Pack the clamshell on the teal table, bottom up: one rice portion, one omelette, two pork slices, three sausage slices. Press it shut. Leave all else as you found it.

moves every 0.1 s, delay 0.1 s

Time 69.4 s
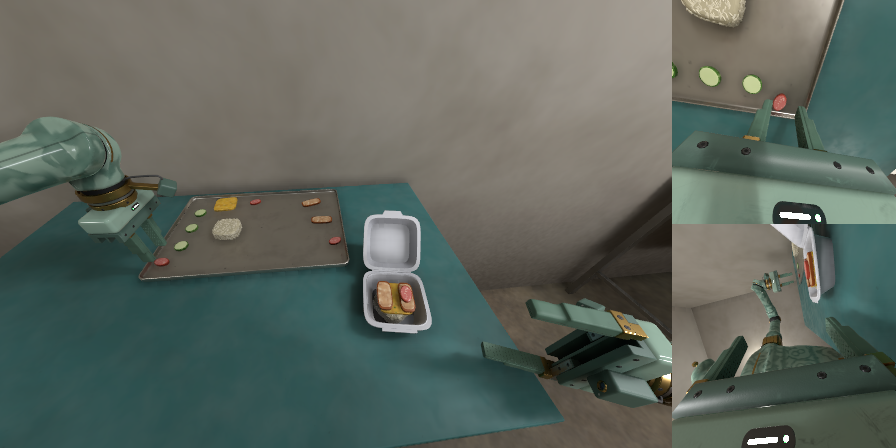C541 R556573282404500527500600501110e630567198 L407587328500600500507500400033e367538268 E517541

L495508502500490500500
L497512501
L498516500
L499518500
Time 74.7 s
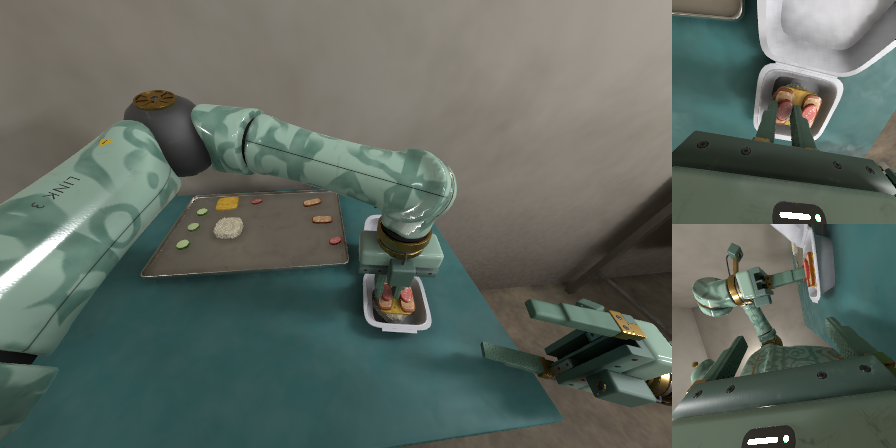C541 R556574282404500527500600501110e629567198 L523587304500600500600500493023e452523317 E517541

L494487503500502500500
L485478507500504500523
L470482514500508500500
L458492521500512500500
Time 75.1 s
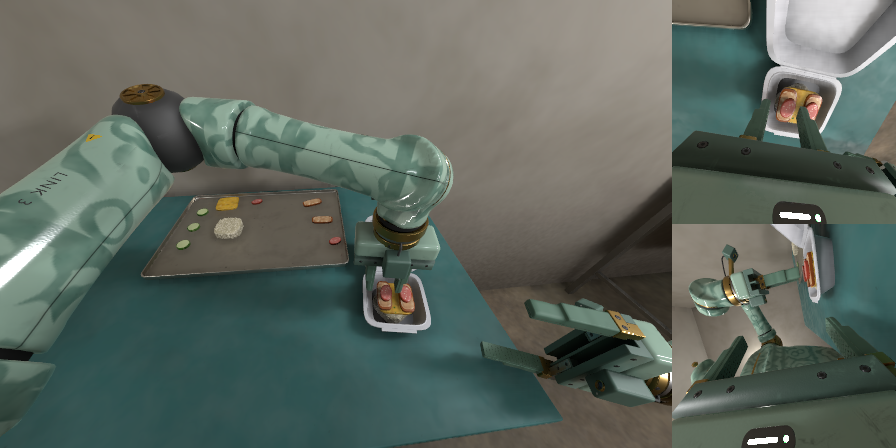C541 R556574282404500527500600501110e629567199 L520583306500600500600500491046e449521317 E517541

L453499527500513500500
L456501530500513501500
L461501532500515501500
L464502534500517501500e468518497
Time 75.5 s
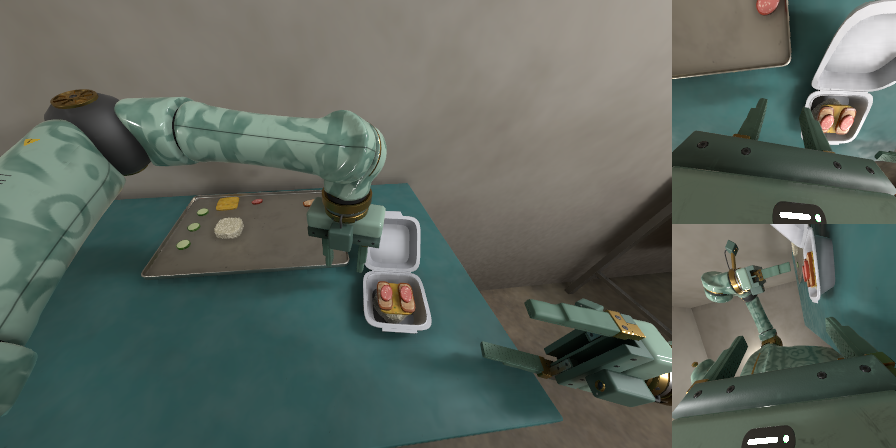C541 R556574282404500527500600501110e629567199 L503581317501600500596499473046e430524317 E517541

L464503538500518501500
L463504541500518501500
L463503541500518501500
L463503541500518501500
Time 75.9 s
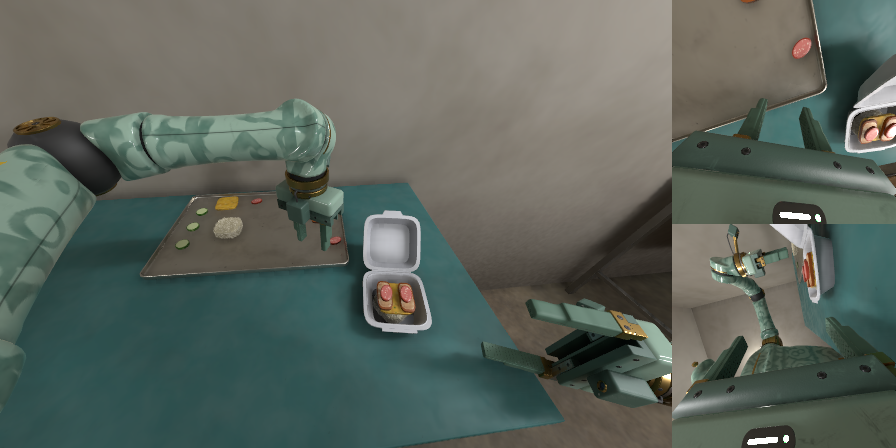C541 R556574282404500527501600500110e629567198 L487582332500600500586500449046e417530315 E517541

L463503542501518500500
L463503542501518500500
L463503542501518501500
L463503541500518501500
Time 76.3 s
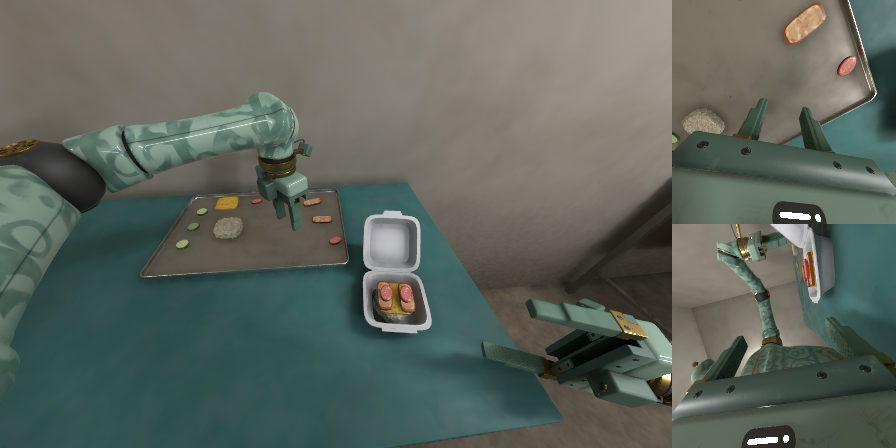C541 R556574282404500527501600501110e630567198 L472583350501600500570499428046e410536313 E517541

L463503542500518501500
L464503542501518500500
L464503542501518500500
L464503541501517501500
